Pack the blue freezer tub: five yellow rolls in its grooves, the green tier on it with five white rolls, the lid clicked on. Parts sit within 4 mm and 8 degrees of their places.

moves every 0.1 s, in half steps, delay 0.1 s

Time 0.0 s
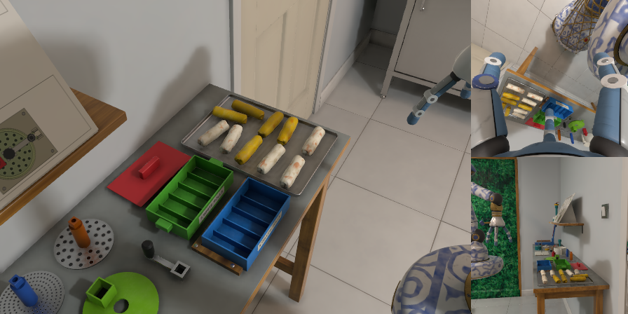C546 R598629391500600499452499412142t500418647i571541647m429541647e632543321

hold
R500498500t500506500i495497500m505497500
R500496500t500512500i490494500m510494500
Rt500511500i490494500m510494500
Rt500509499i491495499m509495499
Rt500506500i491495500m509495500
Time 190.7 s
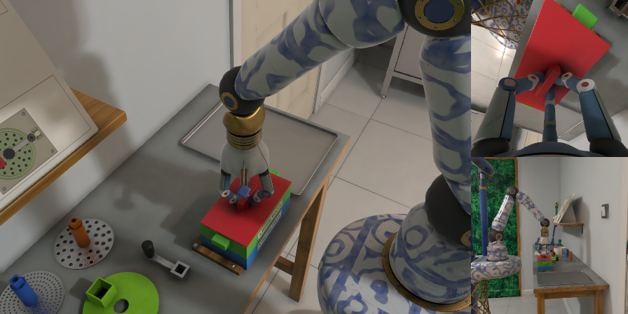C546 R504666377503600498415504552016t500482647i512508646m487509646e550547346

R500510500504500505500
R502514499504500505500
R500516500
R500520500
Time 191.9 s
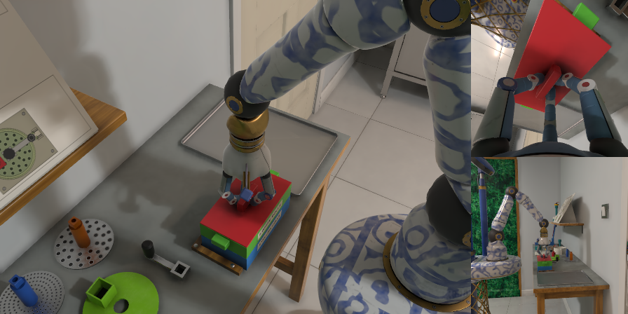C546 R504667377500600499415501552015t500482645i511509645m488509645e551547345

R500492500
R500492500
R500494500
hold
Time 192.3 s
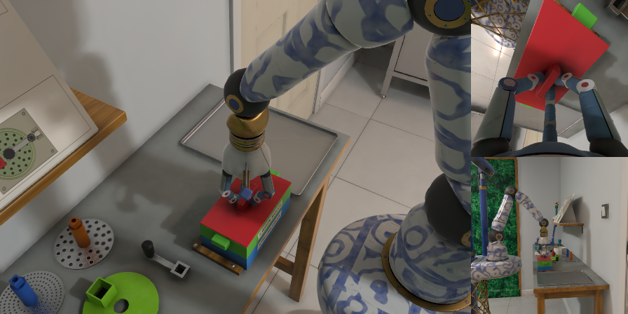C546 R504666377500600500415500552016t500482647i511508646m488509646e552546345

hold
hold
hold
R500500500t500503499i499499499m500499500
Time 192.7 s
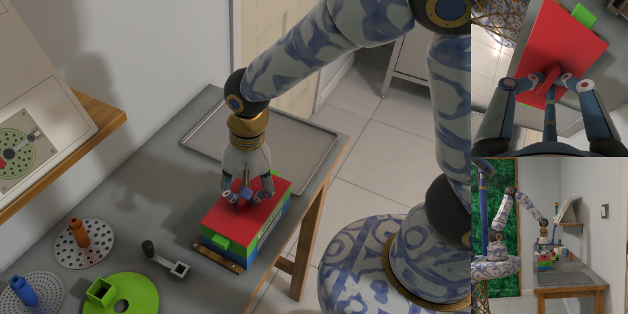C546 R504666377500600500415500552016t500481647i511508646m488509645e552546345

R500502500t500501500i501500500m499500500
Rt500499500
Rt500498500i502501500m498501500
Rt500497500i503501500m497501500
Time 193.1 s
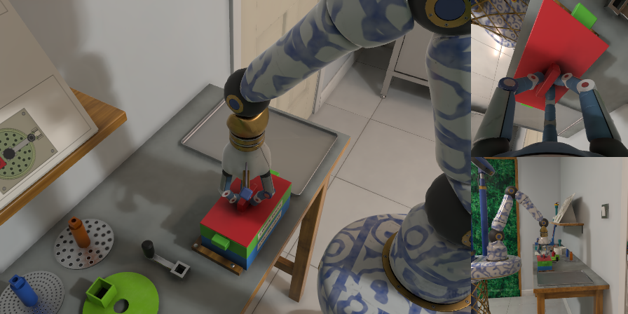C546 R504666377500600500415500552017t500481647i512509646m488509645e552546345

R500496500t500497500i503502500m497502500
R500476500t500492500i510505501m491504501
R502450499t500488500i514507501m487507501
R509424495t500484500i518508501m483508501
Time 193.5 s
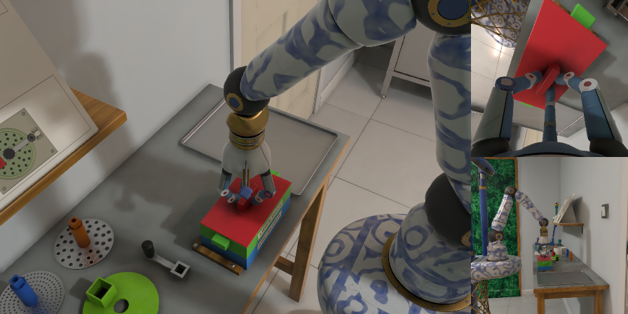C546 R504662377500600500415500552030t500474647i518512646m482512646e556545345

R516406491t500482500i518509500m482509500
R523408487t500482500i518509500m482509500
R525416485t500482500i517510500m483510500
R521438486t500483500i516509500m484509500
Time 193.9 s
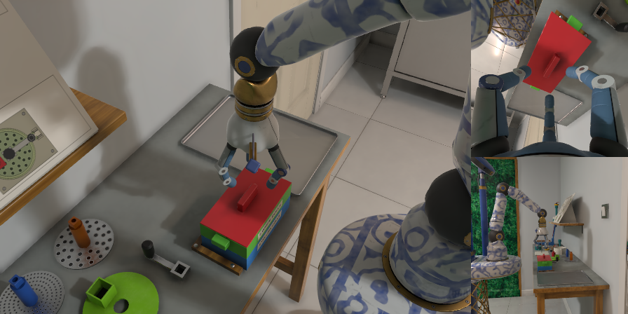C546 R507646376499600500415499552069t500456647i536521647m464521647e569542344

R514458490t500490500
R507476494t500495499
hold
R500500500
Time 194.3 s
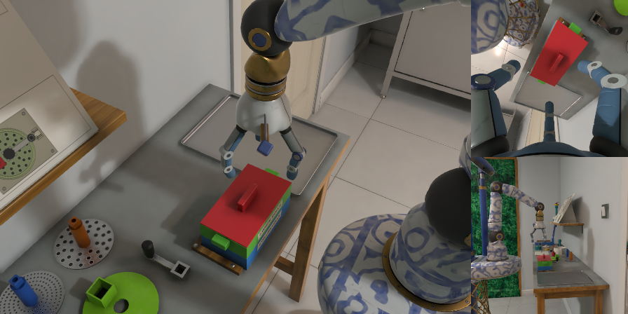C546 R510636373500600500415500552102t500440647i551529647m449529647e579541344

hold
hold
hold
hold
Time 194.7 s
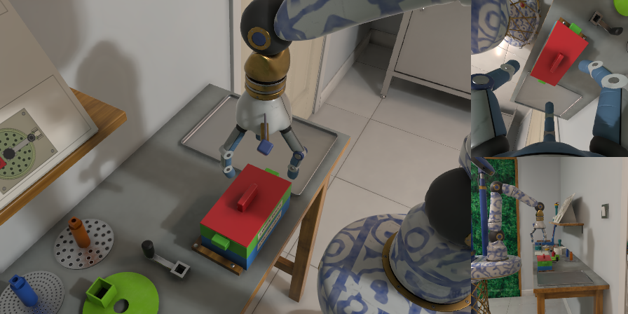C546 R510636373500600500415500552104t500440646i551530647m448530647e578541344

hold
hold
hold
hold
